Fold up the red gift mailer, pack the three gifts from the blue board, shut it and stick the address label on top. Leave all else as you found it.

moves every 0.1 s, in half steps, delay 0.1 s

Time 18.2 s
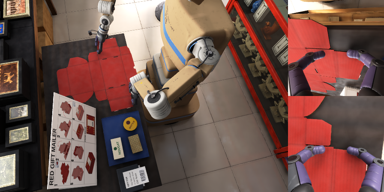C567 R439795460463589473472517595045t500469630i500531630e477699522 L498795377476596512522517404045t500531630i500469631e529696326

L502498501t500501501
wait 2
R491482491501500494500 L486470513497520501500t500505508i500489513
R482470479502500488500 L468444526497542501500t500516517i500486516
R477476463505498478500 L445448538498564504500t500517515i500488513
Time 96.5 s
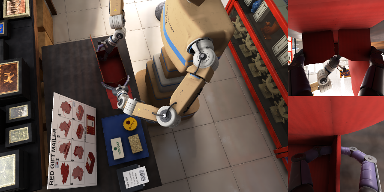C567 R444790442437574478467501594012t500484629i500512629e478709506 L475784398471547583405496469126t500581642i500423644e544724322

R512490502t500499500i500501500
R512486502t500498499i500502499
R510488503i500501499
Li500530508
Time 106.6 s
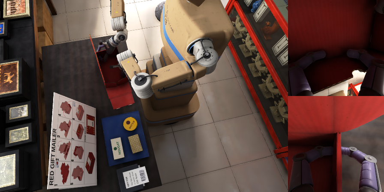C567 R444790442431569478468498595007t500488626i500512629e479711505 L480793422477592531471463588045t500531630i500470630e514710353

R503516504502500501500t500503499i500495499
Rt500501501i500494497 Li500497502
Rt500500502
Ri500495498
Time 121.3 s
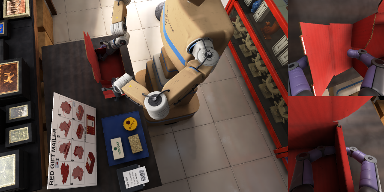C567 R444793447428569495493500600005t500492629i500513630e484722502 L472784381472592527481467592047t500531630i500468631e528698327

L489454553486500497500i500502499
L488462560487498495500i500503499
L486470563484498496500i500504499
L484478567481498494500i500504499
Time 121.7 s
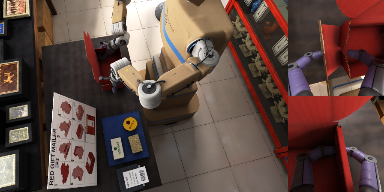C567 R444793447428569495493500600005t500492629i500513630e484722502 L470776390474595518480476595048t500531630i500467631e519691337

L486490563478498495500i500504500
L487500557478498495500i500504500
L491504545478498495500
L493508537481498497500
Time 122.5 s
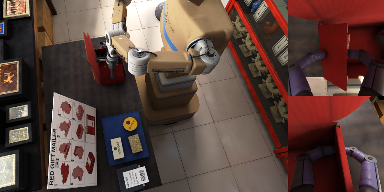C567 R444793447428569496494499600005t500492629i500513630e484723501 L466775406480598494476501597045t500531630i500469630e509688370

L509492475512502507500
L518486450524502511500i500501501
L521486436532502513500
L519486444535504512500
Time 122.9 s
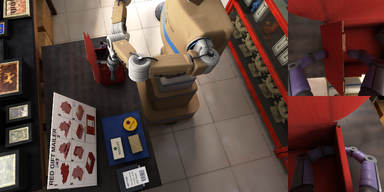C567 R444794447428569496494499600005t500492629i500513630e484723501 L467773402476597502477493597044t500531630i500470631e511687358

L516486450536504513500
L515484451537504511500i500499500
L515486451537504511500
L515486451536504513500
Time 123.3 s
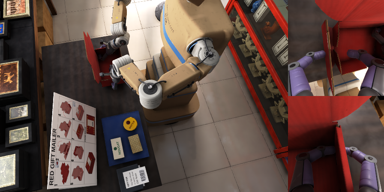C567 R444793447428569495493500600005t500492629i500513630e484723502 L470771391469591526481467593045t500531630i500470631e523691332

L517488448535504515500e591524420
L518488442537504516500e597526430
L519490435534504516500
L521498427534502516500
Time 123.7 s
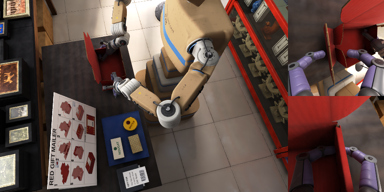C567 R444793447428569496493499600005t500492629i500513630e484723502 L473768381461578549489443582046t500531630i500469631e542697314

L524520422530502516500
L524538418524500515500
L516530445512500511500
L506510481504500505500
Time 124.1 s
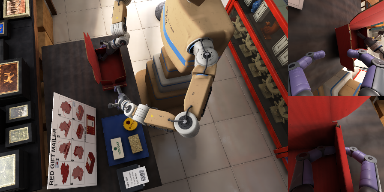C567 R444793447428569496493499600005t500492629i500513630e484722502 L477771365454561564497427568046t500531630i500469631e560703307

hold
hold
hold
hold
L503496504
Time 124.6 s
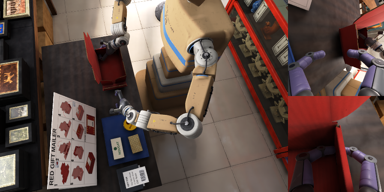C567 R444793447428569495493499600005t500491629i500513630e484722502 L478773362453559565498425567046t500531630i500469631e561704307

hold
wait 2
L498530521504500500500
L492558541508500502500
L487544557510500503500
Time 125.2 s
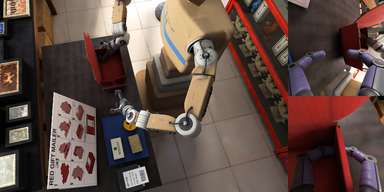C567 R444793447428569495493499600005t500491629i500513630e484722502 L477777365453558567499424565046t500531630i500469631e560705307

L485508562509500505500
L484488567511500506500
L484484567513500509500
L484484564515500510500
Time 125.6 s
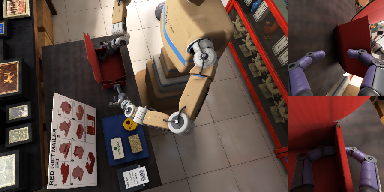C567 R444793447428569495493500600005t500491629i500513630e484722502 L474780377451551571501419559046t500531630i500469631e555712311

L483488566513500509500
L481492565507498508500
L480496566501496507500
L478500566488492505500e462510525
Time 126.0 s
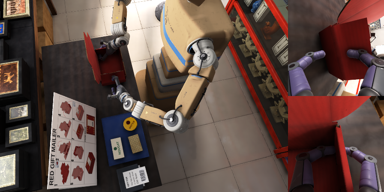C567 R444793447428569495493499600005t500491629i500513630e484722502 L470778390448543574506415553046t500531630i500469631e551718315

L479504559478490504500
L487502536480492503500
L496500516t500501500
hold
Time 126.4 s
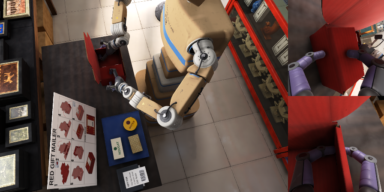C567 R444793447428569496493499600005t500492629i500513630e484723502 L466778399443549566505422562045t500531630i500469631e544719319

hold
L500500504485494499500t500501501
L496500507471490495500
L494500511463488496500
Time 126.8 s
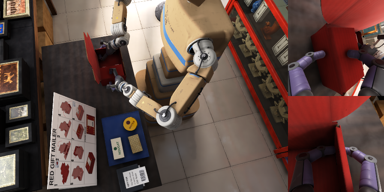C567 R444793447428569496493499600005t500492629i500513630e484723502 L466779399442553562503426567046t500532629i500469631e543719319

L495502509463488496500
L496502507462488498500
L494504506461486497500t500500502
L493504505461486497500
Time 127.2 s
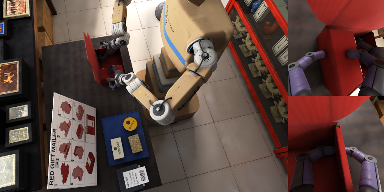C567 R444793447428569496493499600005t500491629i500513630e484723502 L464780400439567542495445583047t500532629i500469631e535715324

L493504505461486497500
L494508503462488498500
L492510502462488500500t500499500
L490512501460486499500
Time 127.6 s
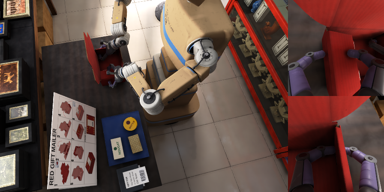C567 R444793447428569496493499600005t500491629i500513630e484723502 L463782400437576518487467594047t500532631i500469631e524712334

L490514501461486497500
L490518501462486498500t500499500
L491518500466486500500
L496512500475490500500
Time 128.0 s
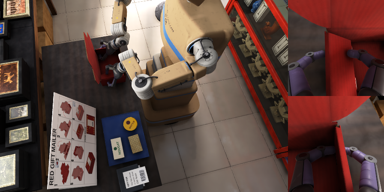C567 R444793447428569496493499600005t500491629i500513630e484723502 L461785400438578492478492597046t500532630i500469631e515712353

L500504500488496501500t500499501
L501498498
hold
Lt500500501
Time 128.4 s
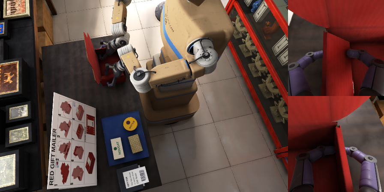C567 R444793447428569496493499600005t500491629i500513630e484723502 L460786400438577484475500597046t500532631i500469631e513713361

L501500498t500501501i500506500
L499504497499500502500t500502500
L498508495
L497510494499502502500t500498499i500503499
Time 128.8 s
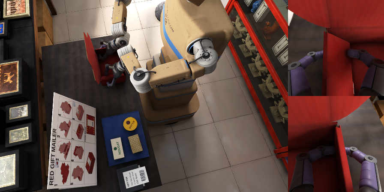C567 R444793447428569496493499600005t500491629i500513630e484723502 L460787399437576484475500597044t500533631i500473631e513713361

L498508492499502502500t500490496i500512494
L498506492498500504500t500483494i500520489
L498504492t500483493i500521488
L498502495501500503500t500486495i500519491
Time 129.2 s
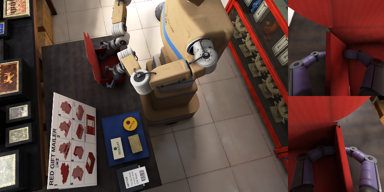C567 R444794447428569496493499600005t500492629i500513630e484723502 L459789397436575483476501597025t500523627i500482627e514714360

L499500497t500491498i500518494
L500498500t500493499
L499498502t500493499i500516495
L499498502t500492498i500516494
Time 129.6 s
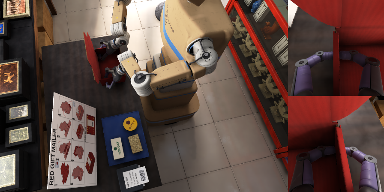C567 R443794448427569496494499600005t500492629i500513630e484723502 L458790395436575484476500597006t500513625i500490625e514714358

L498500499t500491497i500517493
Lt500490496i500518492
L498502499t500489495i500519491
Lt500488495
Lt500488494
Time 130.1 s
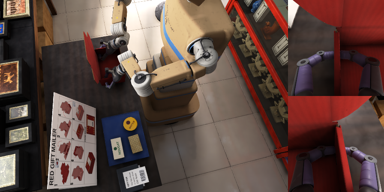C567 R443794448427569496494499600005t500492629i500513630e484723502 L458790395435575484476500597005t500513627i500492627e514714357

hold
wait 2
L499508497494498511500t500490495i500517491
L500512496489496517500t500493497i500513495
L502514496491496513500t500495498i500510496
